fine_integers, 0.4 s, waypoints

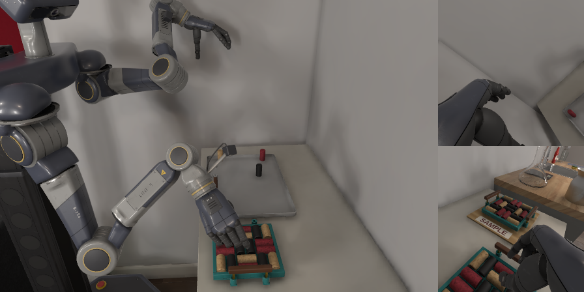R 533 -295 960, 45 6 -89, 24 -97 5, 14, tips 15 26 125, 15 67 126, 7 44 74, -10 40 66, -22 39 59. L 490 304 1288, 31 8 -95, -95 12 -30, 96, tips 15 12 123, 21 -106 124, 4 -106 125, -13 -107 122, -28 -104 102. Base. Camera 464 -827 1471, 3 89 -45, 100 -5 -2
53269,-29460,95968,-30234,-3808,-7271,1404,1532,2641,12473,1527,6730,12572,666,4360,7406,-1014,4004,6572,-2154,3893,5912,48956,30373,128780,-18940,21178,-2102,9600,1509,1202,12308,2108,-10567,12423,401,-10621,12530,-1251,-10688,12155,-2812,-10438,10221,0,0,0

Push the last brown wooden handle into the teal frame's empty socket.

51579,-19797,96011,-28792,-10187,-5512,1334,1567,2591,12473,1512,6720,12571,662,4369,7422,-1028,4030,6518,-2128,3903,5917,48955,30417,128752,-18920,21214,-1992,9600,1509,1202,12308,2108,-10567,12423,401,-10621,12529,-1251,-10689,12155,-2812,-10438,10221,20,-27,4
